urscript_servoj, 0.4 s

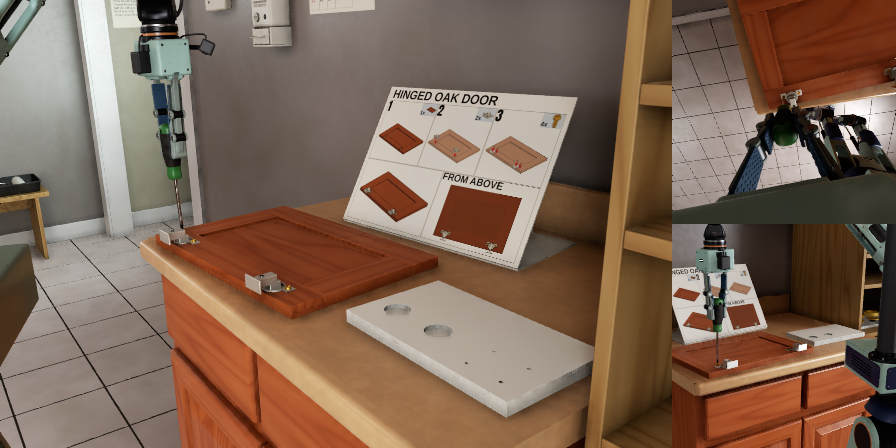R joints -38 39 42 78 -27 74 -126, 274 505 193, 1 -2 -100, 47 -88 2, 31. Torso joints 406. Base. Camera 319 -657 378, 20 93 -29, 98 -22 -3
servoj([-0.6719, 0.6778, 0.7383, 1.3600, -0.4698, 1.2907, -2.1982])
rq_move(198)
set_torso([0.406])
set_base([0.000, 0.000, 0.0000])

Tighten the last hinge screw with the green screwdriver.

servoj([-0.7770, 0.6411, 0.5620, 1.3541, -0.3544, 1.2641, -1.4451])
rq_move(213)
